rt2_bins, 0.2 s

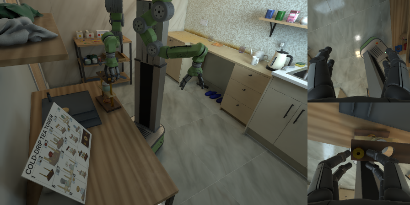R 337 -12 256, 1 0 -100, -24 -97 0, 36, tips 18 -26 146, 18 26 146, -18 26 147, -18 -26 147. L 53 464 237, 0 0 -100, 67 -74 0, 126, tips 18 74 147, 18 -74 147, -18 -74 147, -18 74 147. Base. Camera 1074 766 791, -71 -42 -57, -54 84 7

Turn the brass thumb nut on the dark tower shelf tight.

0 129 122 128 127 127 215 183 128 128 128 128 128 128 128 128 128 128 128 128 128 128 128 128 128 128 0 128 128 128 128 128 128 128 128 128 128 128 128 128 128 128
